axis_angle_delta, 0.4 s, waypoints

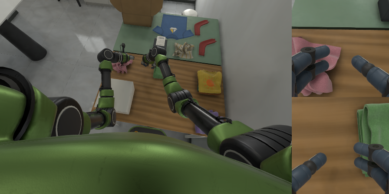R 665 70 80, 25 -4 -97, -1 -100 4, 37, tips 0 -28 145, 12 26 146, -12 26 147. L 655 234 182, 72 0 -69, -7 -100 -7, 30, tips 0 24 146, 12 -23 147, -12 -23 147. Base. Camera 90 10 871, 35 5 -93, 15 -99 0

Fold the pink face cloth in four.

right position: -1.4 1.8 3.6; rotation: 0.30 -0.95 0.02 1.8; thumb: 0.0 0.0 -0.1; index: 0.0 0.0 0.0; middle: 0.0 0.0 -0.1
left position: 0.0 0.0 0.0; gripper: 3.0; thumb: 0.0 0.0 0.0; index: 0.0 -0.1 0.0; middle: 0.0 0.0 0.0
base: 0.0 0.0 0.0
